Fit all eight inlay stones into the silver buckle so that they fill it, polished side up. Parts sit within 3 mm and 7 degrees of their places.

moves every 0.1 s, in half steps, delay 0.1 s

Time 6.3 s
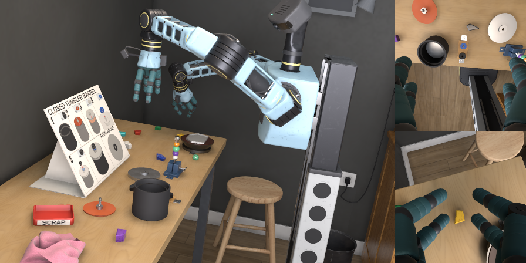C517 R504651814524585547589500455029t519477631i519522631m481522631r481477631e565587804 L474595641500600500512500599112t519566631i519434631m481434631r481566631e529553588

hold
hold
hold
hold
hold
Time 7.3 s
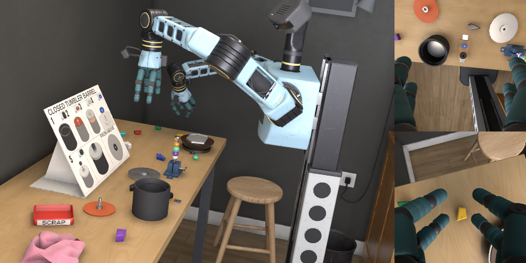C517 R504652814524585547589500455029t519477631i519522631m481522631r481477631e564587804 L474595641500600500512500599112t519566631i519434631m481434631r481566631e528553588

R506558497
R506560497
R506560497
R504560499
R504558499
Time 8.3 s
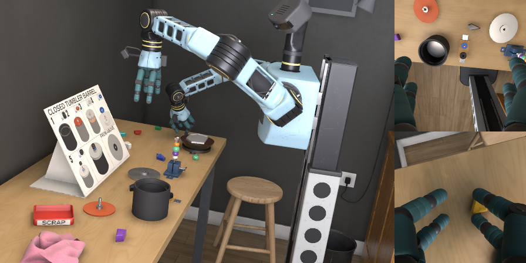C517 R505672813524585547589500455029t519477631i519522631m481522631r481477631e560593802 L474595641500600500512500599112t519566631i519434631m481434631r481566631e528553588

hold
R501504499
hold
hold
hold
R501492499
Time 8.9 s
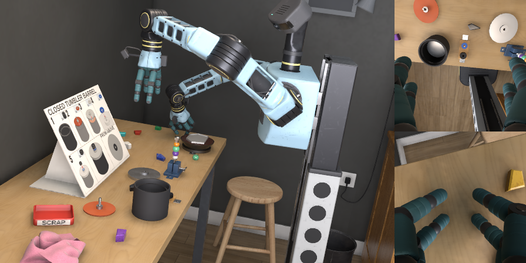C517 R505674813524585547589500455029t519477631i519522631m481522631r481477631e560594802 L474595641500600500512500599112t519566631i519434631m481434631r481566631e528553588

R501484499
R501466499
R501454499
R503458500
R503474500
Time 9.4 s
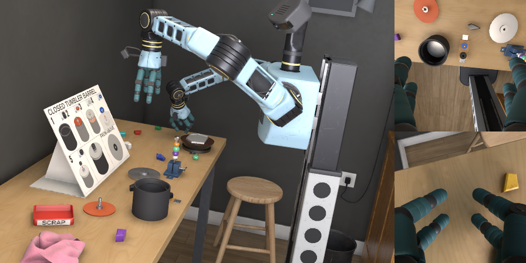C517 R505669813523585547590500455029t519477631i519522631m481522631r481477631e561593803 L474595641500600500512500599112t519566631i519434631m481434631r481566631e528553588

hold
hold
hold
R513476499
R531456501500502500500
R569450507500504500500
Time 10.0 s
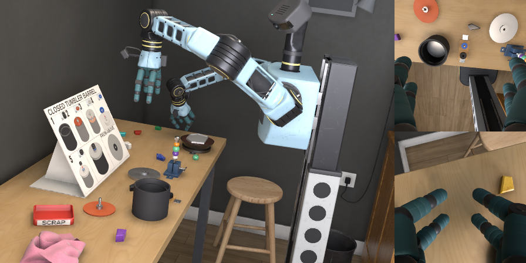C517 R506666813524585547590500455029t519477631i519522631m481522631r481477631e562592803 L474595641500600500512500599112t519566631i519434631m481434631r481566631e528553588

R604462513500506500500
R621492516
R614520515501506499500
R586538511
R552544506500504497500
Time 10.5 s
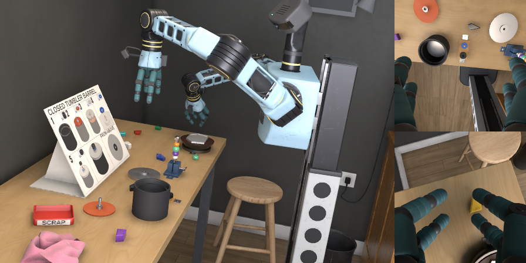C517 R523661816524585547588501453029t519477631i519522631m481522631r481477631e580591808 L474595641500600500512500599112t519566631i519434631m481434631r481566631e528553588

R525532501
hold
hold
hold
hold
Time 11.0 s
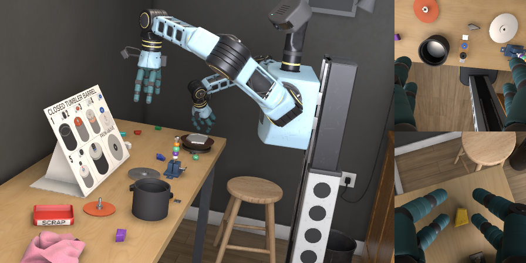C517 R529667817526585547588500452029t519477631i519522631m481522631r481477631e584592809 L474595641500600500512500599112t519566631i519434631m481434631r481566631e528553588

hold
R501512499
R504524499500500503500
R504528499
R504526499
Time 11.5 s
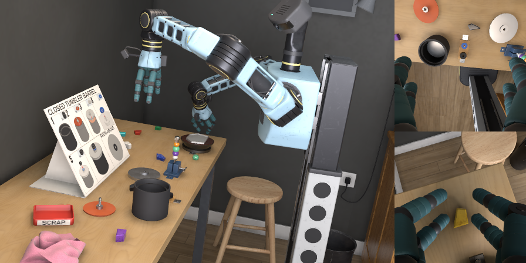C517 R530669817526585546588500452029t519477631i519522631m481522631r481477631e584592809 L474595641500600500512500599112t519566631i519434631m481434631r481566631e528553588

R501520499
R501516499
R500512497
R501508499
R501504499
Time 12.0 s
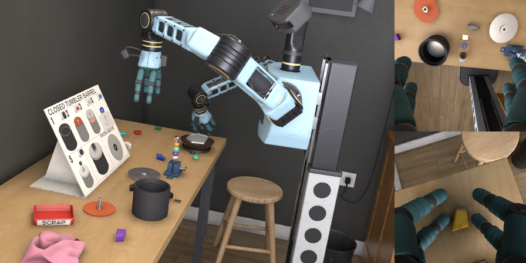C517 R530673817525585546588501452029t519477631i519522631m481522631r481477631e583593808 L474595641500600500512500599112t519566631i519434631m481434631r481566631e528553588

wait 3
R501500499
R501502499
hold
R501504499
R501504499
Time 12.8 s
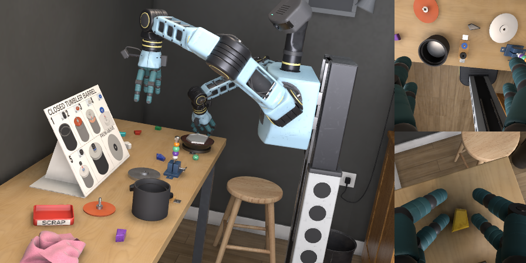C517 R530674817525585546588501452029t519477631i519522631m481522631r481477631e582593808 L474595641500600500512500599112t519566631i519434631m481434631r481566631e528553588

R501504499
R501504499
R501506499
R501498499
Rm500501500
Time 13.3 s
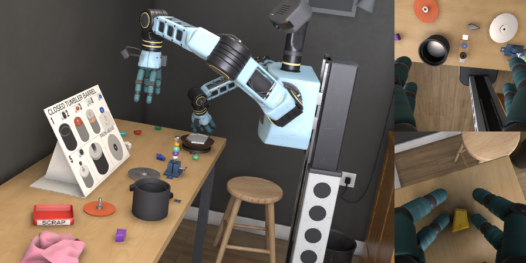C517 R530675817525585546588501452029t519477631i519522631m481522631r481477631e582593808 L474595641500600500512500599112t519566631i519434631m481434631r481566631e528553588

hold
hold
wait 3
R501496499
hold
hold
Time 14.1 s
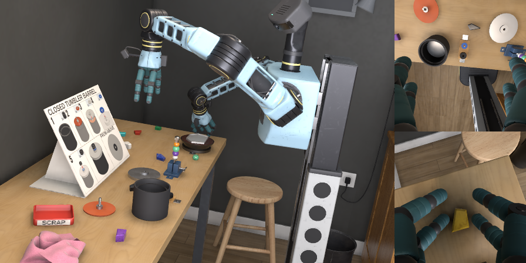C517 R530675817525585546588501452029t519477631i519522631m481523631r481477631e582593808 L474595641500600500512500599112t519566631i519434631m481434631r481566631e528553588

hold
hold
Rt500511500i500495500m500489500r500506500
R503498497
Rt500507500i500494500m500495500
Rt500504500i500494500m500495500r500506500
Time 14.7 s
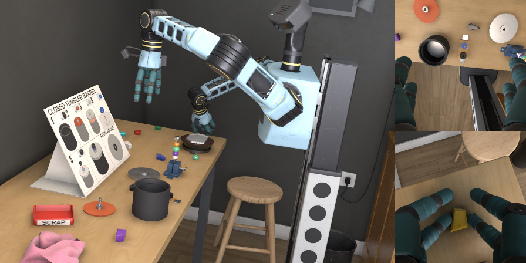C517 R530675817525585546588501452016t519486631i519519631m481515631r481481631e582593808 L474595641500600500512500599112t519566631i519434631m481434631r481566631e528553588

Ri500495500m500500499r500501500
Rt500501500i500497499m500496499r500504499
Rt500503499i500495498m500492497r500507497
Rr500508497
Rt500504499i500495498m500491497r500509497
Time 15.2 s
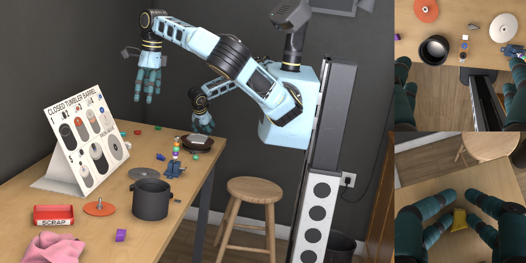C517 R530675816525585546588501452007t519489630i519512630m481515631r481483631e582593808 L474595641500600500512500599112t519566631i519434631m481434631r481566631e528553588

Rt500502499i500497499
hold
R501492499
R501484499
R503466494500498500500
R502448485500496497500
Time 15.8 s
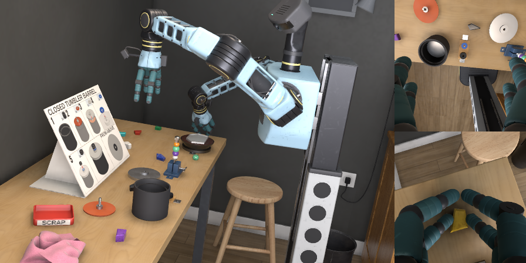C517 R530673816525585546588501452001t519492629i519509629m481515631r481483631e583593808 L474595641500600500512500599112t519566631i519434631m481434631r481566631e528553588

R503430462500492497500
R503420435500490497500
R502424405500488500500
R505436384500486500500
R506460380501486499500
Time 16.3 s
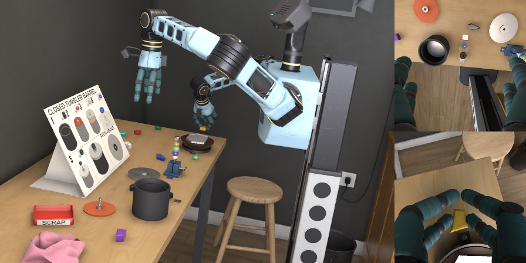C517 R530660806522585548590500457001t519492629i519509629m481515631r481483631e585591809 L474595641500600500512500599112t519566631i519434631m481434631r481566631e528553588

R504482390500488497500
R505506417500492497500
R504520445499494499500
R504520469
hold
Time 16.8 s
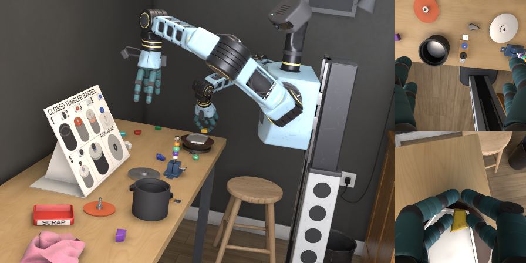C517 R530659788519584550593500464001t519492629i519509629m481515631r481483631e578592808 L474595641500600500512500599112t519566631i519434631m481434631r481566631e528553588

hold
hold
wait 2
R501508499
R501514499
R501518499
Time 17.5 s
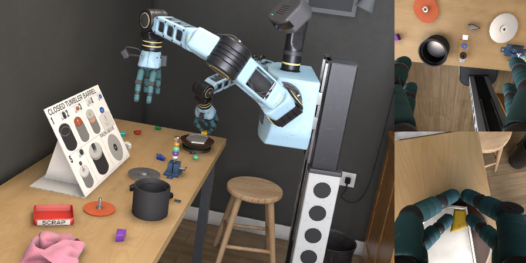C517 R530660787519585549593500464001t519492629i519509629m481515631r481483631e576592807 L474595641500600500512500599112t519566631i519434631m481434631r481566631e528553588

R501516499
R500510500
R500506500
R501504499
hold
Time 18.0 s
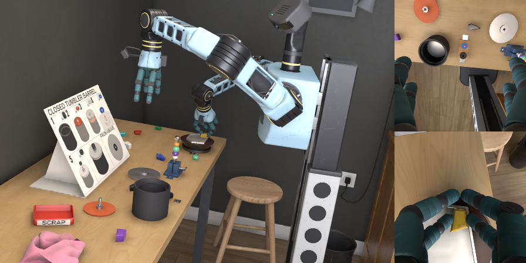C517 R530663787519585549593500464001t519492629i519509629m481515631r481483631e575593807 L474595641500600500512500599112t519566631i519434631m481434631r481566631e528553588

R501500499
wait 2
Rt500499501i500501501m500493498r500507498
Rt500494501i500506501m500499499r500502499
Rt500488502i500512502m500505500r500496500
Rt500487501i500513502m500507500r500494500
Rm500508500r500494500
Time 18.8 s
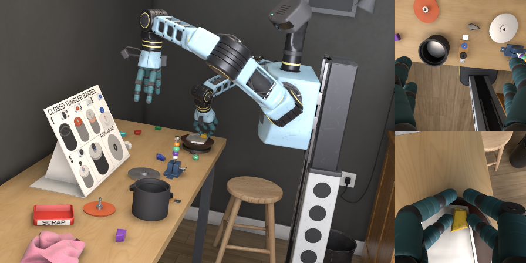C517 R530663787519585549593500464015t519484631i519515630m481517631r481482631e575593807 L474595641500600500512500599112t519566631i519434631m481434631r481566631e528553588

Rm500505500r500496500
Ri500502500m500502500r500499500
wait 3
R501494499
R501490499
R501482499
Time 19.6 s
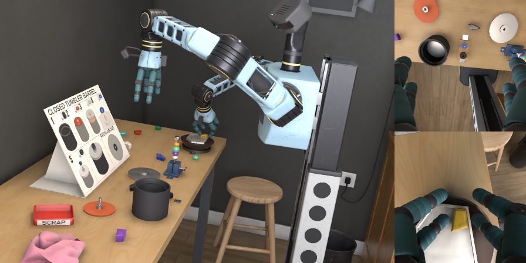C517 R530663787519585549593500464029t519477631i519522631m481523631r481477631e575593807 L474595641500600500512500599112t519566631i519434631m481434631r481566631e528553588

R500476503500498500500
R487466512501488501500
R468460527501474501500
R438464551501448501500
R411472574500426500500
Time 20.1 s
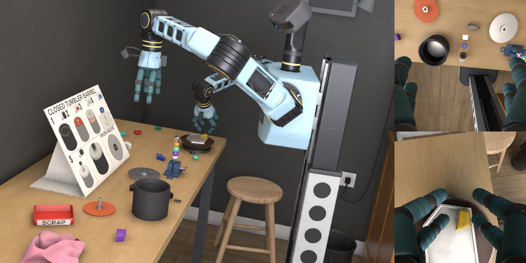C517 R528658789516585550595500469029t519477631i519522631m481523631r481477631e577592808 L474595641500600500512500599112t519566631i519434631m481434631r481566631e528553588

R390484593501406501500
R375494604501394501500
R368502608503386503500
R367508609503384503500
R373514604503386503500
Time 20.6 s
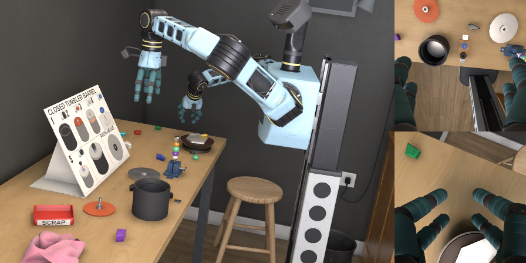C517 R506656806486586549596499528029t519477631i519522631m481523631r481478631e582591808 L474595641500600500512500599112t519566631i519434631m481434631r481566631e528553588

R381520599503392506500e486496499 Le497500503
R392524589503402506500
R405526580501412507500
R424528565501426507500
R440530550501442507500
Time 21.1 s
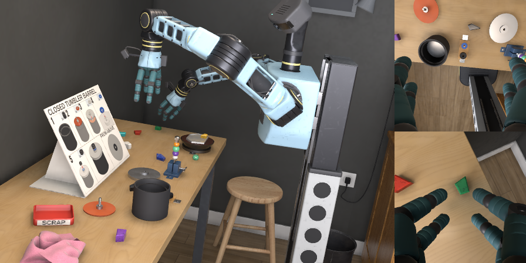C517 R482661824458586528555500584029t519477631i519523631m481523631r481478631e579591808 L474595641500600500512500599112t519566631i519434631m481434631r481566631e528553588

R460528534504460507500
R475528520503474506500
R488520511
hold
R500504500501498501500
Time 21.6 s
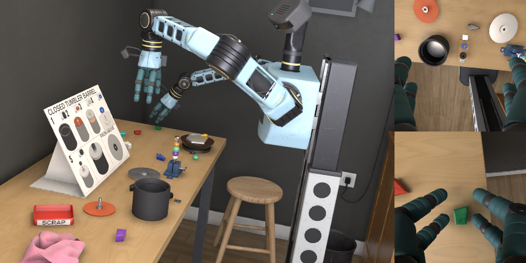C517 R473667831449585515529501596029t519477631i519523631m481523631r481478631e571593806 L474595641500600500512500599112t519566631i519434631m481434631r481566631e528553588

hold
hold
R502508496t500499500i500501500m500501500r500499500
R502520496501498499500
R502526496
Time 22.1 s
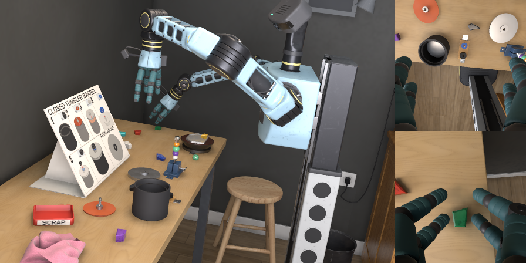C517 R473668831449585515528500596029t519477631i519523631m481523631r481477631e571593806 L474595641500600500512500599112t519566631i519434631m481434631r481566631e528553588

R502528496
R502524496
R501518499
R501514499
hold
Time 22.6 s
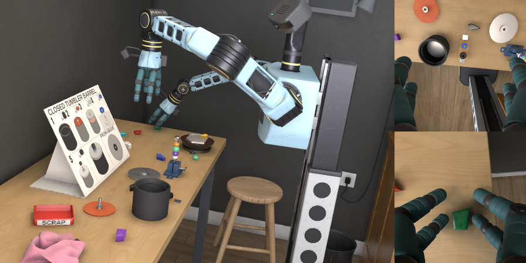C517 R473673830449585515527500596031t519476631i519523631m481523631r481477631e569595805 L474595641500600500512500599112t519566631i519434631m481434631r481566631e528553588

R500504497
hold
hold
R503498497
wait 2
R501498499t500506500i500495500m500494500r500506500
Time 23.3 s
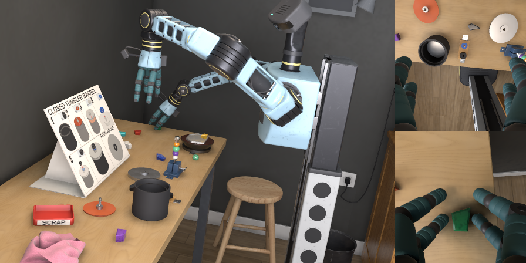C517 R473675830449585515527500596031t519476631i519523631m481523631r481477631e568595805 L474595641500600500512500599112t519566631i519434631m481434631r481566631e528553588

R503498500t500510500
Rt500507500i500495500
Rt500505500i500495500m500494500r500506500
Rt500503500i500495500m500494500r500501500
Rt500501500i500498499m500497499r500504499
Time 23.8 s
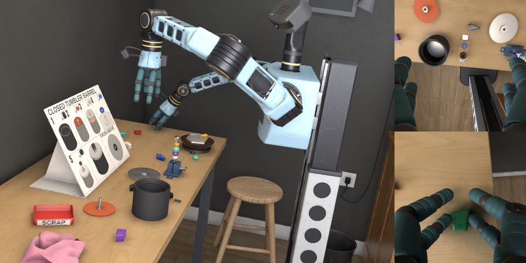C517 R473675831449585515527500596015t519485631i519517631m481518632r481482632e569595805 L474595641500600500512500599112t519566631i519434631m481434631r481566631e528553588

Rt500503499i500495498m500493497r500508497
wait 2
Rt500501499i500498499
R501496499
R501492499
R501482499500502500500
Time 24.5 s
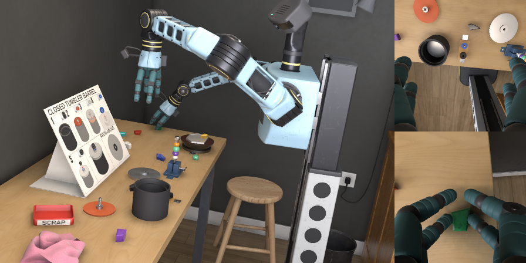C517 R473675831449585515527500596007t519489630i519512629m481517631r481482631e569595805 L474595641500600500512500599112t519566631i519434631m481434631r481566631e528553588

R502462496500510500500
R502442493499518501500
R505422485499534501500
R505406473500548500500
R512396454500562500500
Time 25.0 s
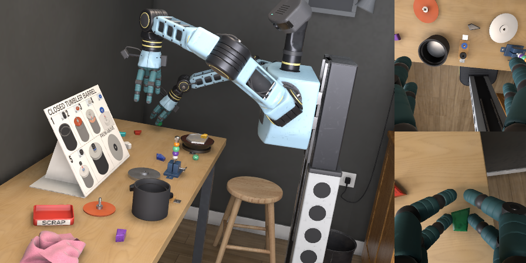C517 R473667830450585518535500594007t519489629i519512629m481517631r481482631e571593806 L474595641500600500512500599112t519566631i519434631m481434631r481566631e528553588

R517394433500572500500
R531404406500580500500e486472494
R546420387501586499500e471474492
R564444375503590500500e462478489
R579466370503590500500e454486485
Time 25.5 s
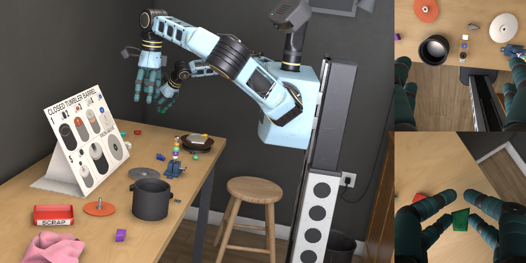C517 R478649817464585538574501567007t519488629i519512629m481517631r481482631e572588807 L474595641500600500512500599112t519566631i519434631m481434631r481566631e528553588

R594488375501590499500e453492484
R607506383501590499500e451498482
R618522394500588497500e457502483
R623536406500586497500
R616546425500580497500
